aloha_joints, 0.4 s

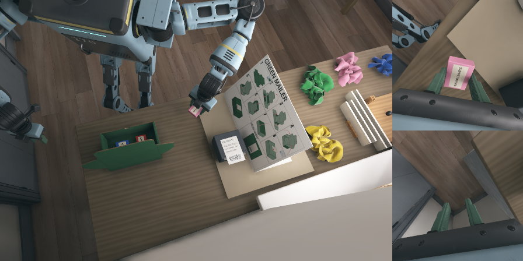R joints 100 36 -85 101 75 -88 62, 507 -158 110, 7 -1 -100, -6 100 -2, 34. L joints 95 117 -99 137 86 -62 -8, 210 444 93, 2 -18 -98, 45 88 -15, 48. Torso joints 436. Base. Camera 712 471 1095, -37 -1 -93, -19 98 7
[1.661, 2.038, -1.729, 2.397, 1.510, -1.086, -0.145, 0.44, 1.745, 0.621, -1.481, 1.765, 1.305, -1.542, 1.075, 0.31, 0.436, 0.000, 0.000, 0.000]

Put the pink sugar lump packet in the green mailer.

[1.714, 1.708, -1.582, 2.402, 1.521, -1.263, 0.478, 0.43, 1.749, 0.623, -1.478, 1.769, 1.307, -1.544, 1.076, 0.31, 0.434, 0.000, 0.000, 0.000]
